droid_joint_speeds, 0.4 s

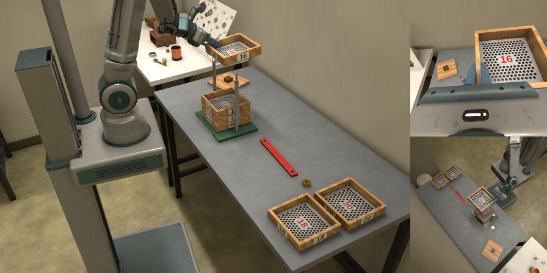R joints 1 15 53 134 70 -45 131, 475 279 372, 82 13 -55, 16 -99 0, 10. Torso joints 594. Base. Camera 57 -1076 950, 20 78 -59, 96 -28 -5

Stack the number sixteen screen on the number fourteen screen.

[-0.46, 0.63, -0.13, -0.02, -0.19, -0.61, 0.33, 1.00, 0.000, 0.000, 0.000, 0.000]
